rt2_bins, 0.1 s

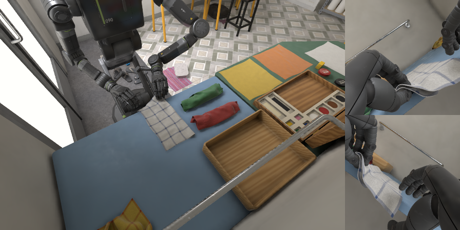R 390 -105 3, 73 24 -64, 61 20 77, 56, tips 15 11 124, 21 82 125, 4 82 125, -12 83 122, -28 85 109. L 423 14 20, 71 -28 -64, -60 23 -77, 0, tips 15 -39 124, 21 -53 126, 4 -52 125, -12 -47 122, -28 -50 109. Base. Camera 950 -205 663, -50 28 -82, 52 85 -2

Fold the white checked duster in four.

0 128 128 128 128 128 128 106 128 128 128 128 128 128 128 128 128 128 128 128 128 128 128 128 128 128 128 128 128 255 128 128 128 128 128 128 128 128 128 128 128 128 128 128 128 128 128 128
